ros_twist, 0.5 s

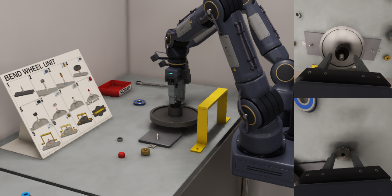R 485 -159 883, 0 0 -100, 0 -100 0, 50. L 399 78 977, 0 1 -100, 1 -100 -1, 70. Base. Camera -227 1544 1527, 43 -84 -33, -89 -45 -1

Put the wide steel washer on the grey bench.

right_twist: {linear: {x: 0.000, y: 0.001, z: -0.022}, angular: {x: 0.00, y: 0.00, z: 0.00}}
right_gripper: {position: 0.073}
left_twist: {linear: {x: -0.001, y: 0.000, z: -0.024}, angular: {x: 0.00, y: 0.02, z: 0.00}}
left_gripper: {position: 0.037}
cmd_vel: {linear: {x: 0.000, y: 0.000}, angular: {z: 0.000}}
